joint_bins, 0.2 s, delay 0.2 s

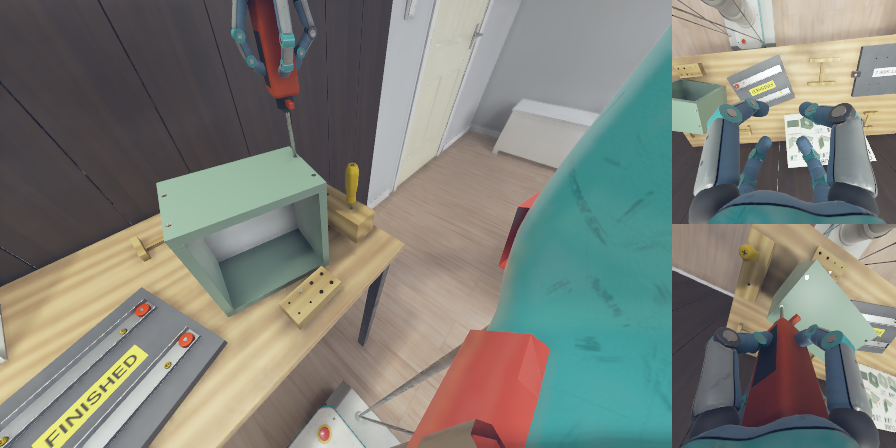R joints 66 63 -58 103 87 -91 -20, 465 -282 387, 4 3 -100, 30 95 4, 34, tips 0 -24 119, 23 0 120, 0 23 122, -24 0 121. L joints 103 85 -80 125 116 -90 12, 338 294 522, -1 0 -100, -66 75 0, 48, tips 0 31 123, 31 0 123, 0 -30 123, -30 0 123. Torso joints 646. Base. Head -46 46. Camera 129 -56 462, 49 -50 -72, -72 -70 0

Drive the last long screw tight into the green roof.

133 130 131 131 133 122 131 39 128 128 128 128 128 128 128 128 128 128 128 128 128 130 128 130 128 128 128 97 128 128 128 128 128 128 128 128 128 128 128 128 128 128 128 128 128 128
